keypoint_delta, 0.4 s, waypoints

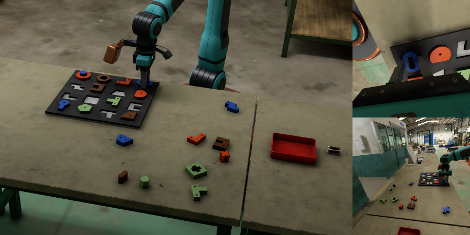R -53 1007 1760, 0 100 0, -19 0 -98, 37. Camera 1040, 3 55 84, 100 -6 0

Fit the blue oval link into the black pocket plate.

R500507500494500464508500537
